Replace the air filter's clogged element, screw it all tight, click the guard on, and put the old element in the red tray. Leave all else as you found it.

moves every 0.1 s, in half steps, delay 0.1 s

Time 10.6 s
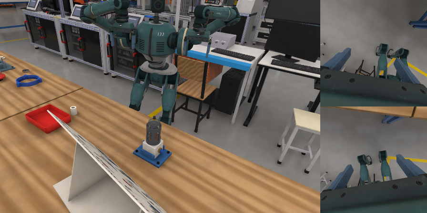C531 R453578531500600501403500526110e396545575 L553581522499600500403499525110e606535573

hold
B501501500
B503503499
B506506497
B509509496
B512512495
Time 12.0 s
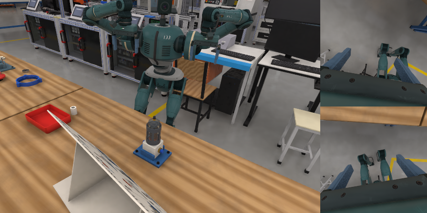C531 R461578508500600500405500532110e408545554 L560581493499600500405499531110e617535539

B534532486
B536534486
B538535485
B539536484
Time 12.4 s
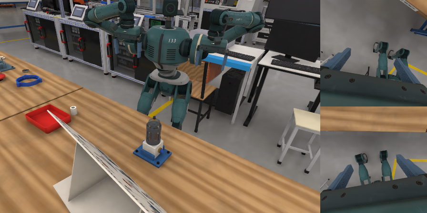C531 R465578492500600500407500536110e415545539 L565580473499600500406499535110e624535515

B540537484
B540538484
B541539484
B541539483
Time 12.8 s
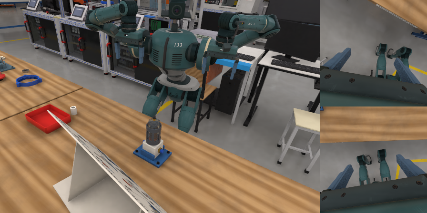C531 R470578472500600500408500540110e422545522 L568581448499600500408499539110e629535488

B541539483
B541539484
B541538484
B540537484
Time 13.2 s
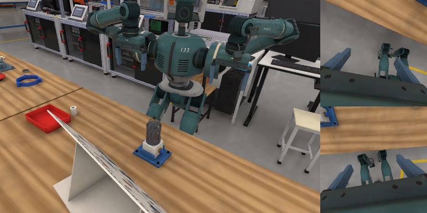C531 R474578452500600500411500545110e428545504 L571581423499600500410499544110e634535459

B539537484
B538536485
B537535485
B535533486
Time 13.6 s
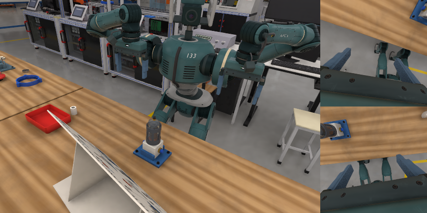C531 R477578432500600500413500549110e434545487 L572581399499600500412499548110e637535433

B533531487
B531529488
B529528488
B527526489
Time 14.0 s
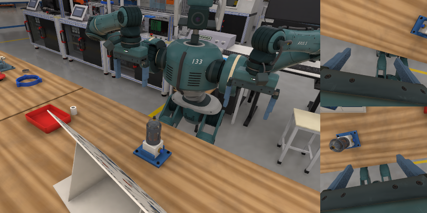C531 R478578416500600500415500552110e437545473 L572581379499600500414499552110e638535411

B524523490
B522521491
B519518492
B516516493
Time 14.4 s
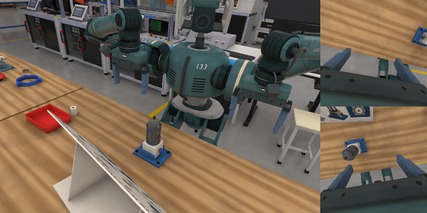C531 R479578404500600500416500555110e440545463 L572581364499600500416499554110e639535395

B513513495
B511510496
B508507497
B504504498
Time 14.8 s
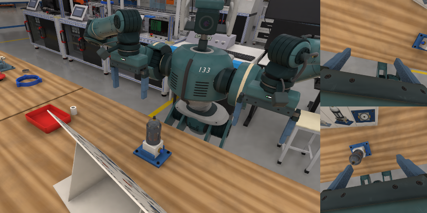C531 R479578398500600500417500556110e441545458 L572581357499600500417499555110e639535387

hold
hold
hold
hold
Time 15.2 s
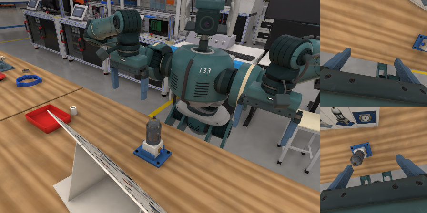C531 R479578398500600500417500556110e441545457 L571580356499600500417499556110e639535387

R516510495500500500494e508490497
R535520490500500500482e517482491
R553530484e524488478
R568538481500498500479e529498464
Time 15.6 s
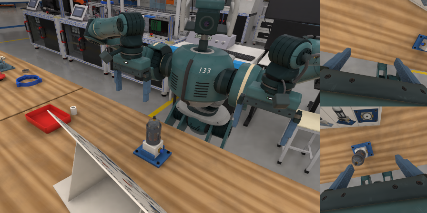C531 R484580396500600500417500556096e444543455 L571580356499600500417499556110e639535387

R574544479e533504456
R572542479500500500491
R557532484
R539522489
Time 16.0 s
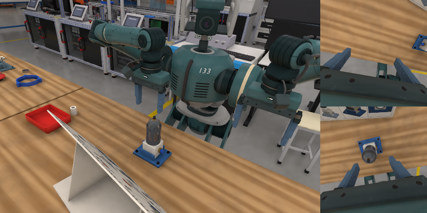C531 R500589391500600501417499556074e451544446 L572581356499600500417499556110e639535387

R519512493
hold
hold
hold
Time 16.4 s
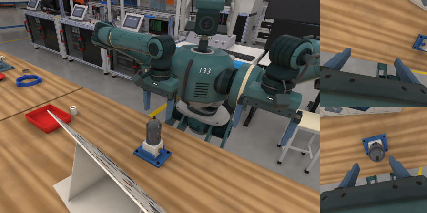C531 R503591390500600500417500556074e452544444 L571580356499600500417499556110e639535387

hold
R496514504
R494532506
R491554507498498500500
R491568507
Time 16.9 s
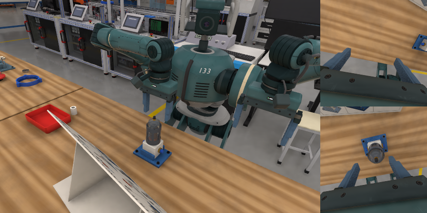C531 R503596391500600500417500556074e450547444 L571581356499600500417499556110e639535387

R494572506e484526497
R496568502e490524493
R498552502e494520494
R500536502
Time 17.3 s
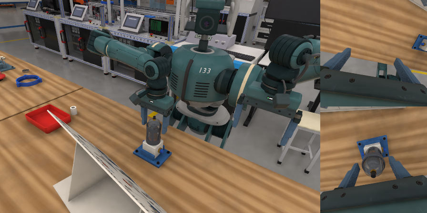C531 R501611392500600500417500555074e447553443 L572581356499600500417499556110e639535387

R500518500
hold
hold
R500498500500500500460
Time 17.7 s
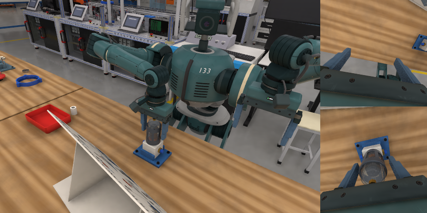C531 R501615392500600499417500555074e447554443 L571581356499600500417499556110e639535387

R500498500500500500460
R500500500500500500460
R500500500500500500460
R500500500500500500460
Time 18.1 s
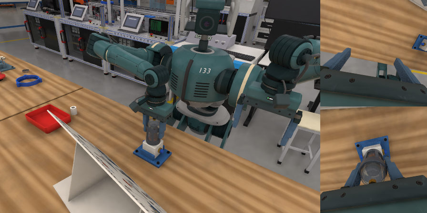C531 R501615392500600499417500555053e447554443 L572581356499600500417499556110e639535387

R500500502500500500490
R500500502502500500490
R500500502502500500490
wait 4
R500492502
R500480502
R500460502
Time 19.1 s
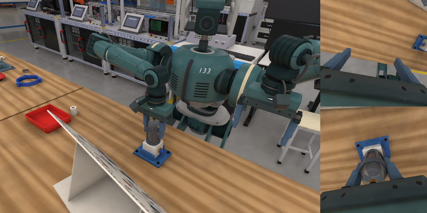C531 R501613392500600500417500555053e447553443 L571581356499600500417499556110e639535387

R500446500
R500428498
R498410498
R498400500e517454515
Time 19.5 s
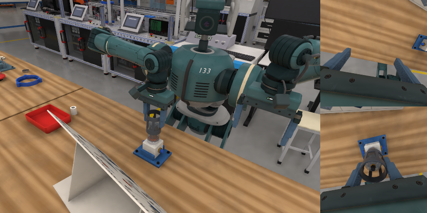C531 R501600392500600500417500555053e448549444 L571581356499600500417499556110e639535387

R490404503
R459428513
R424462523
R406494527
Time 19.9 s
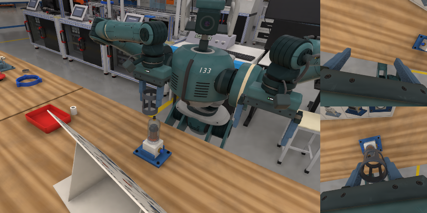C531 R493582395500600500416500555053e446542452 L572581356499600500417499556110e639535387

R406520529e446524558
R416548524e450532553
R430568519e455540543
R449586514e462544531
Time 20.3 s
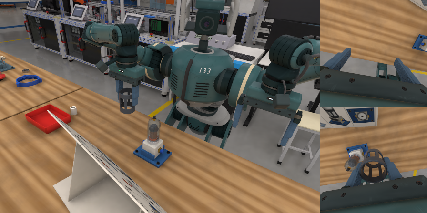C531 R474591400500600500416500555053e435549463 L571580356499600500417499556110e639535387

R465596512
R477600506
R486600505498500500500
R492596503
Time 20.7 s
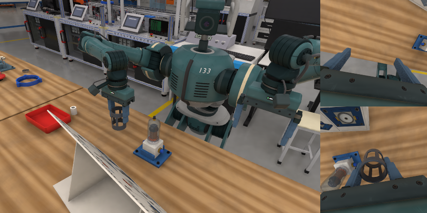C531 R468613402500600500417500555053e430560466 L571581356499600500417499556110e639535387

R496588502e490534499
R498570500
R500550500
R500534500
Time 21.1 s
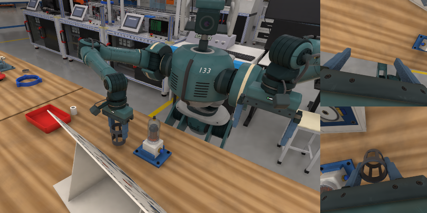C531 R468628402500600500417500555053e428565466 L571581356499600500417499556110e639535387

R500522500
R500512500
hold
hold
R500500500
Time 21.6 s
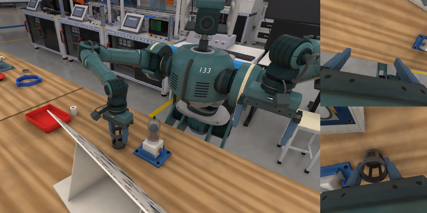C531 R468631402500600500417500555053e428567465 L571581356499600500417499556110e639535387

hold
hold
hold
R500500500500500500521
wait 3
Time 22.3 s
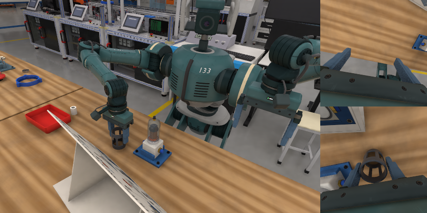C531 R468631402500600500417500555069e428568465 L571581356499600500417499556110e639535387

hold
R500484500
R500464500500502500500
R500438500500516500500
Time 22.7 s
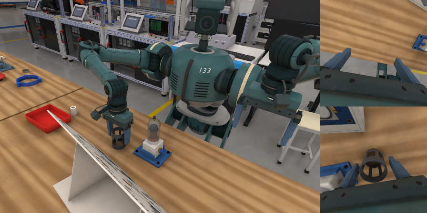C531 R468629402500600500417500555074e428566465 L571581356499600500417499556110e639535387

R500422500500534500500
R502420498500566500500
R506428498500594498497e514452503
R510436497500608498500e518448501
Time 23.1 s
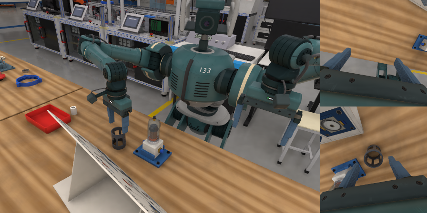C531 R468615402500600500435500576074e429560466 L571580356499600500417499556110e639535387

R514440497500612500500
R520446495502614500500
R525450492500614498500
R531458490500614498500e531452492
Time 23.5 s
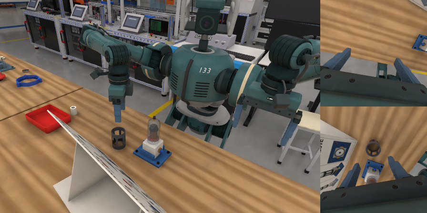C531 R471601401500600500512500599071e433550466 L572581356499600500417499556110e639535387

R535464488500612500497e535448490
R543470487500612500500e539452485
R549476486500612500500e541456483
R555484484500614500500e548456479
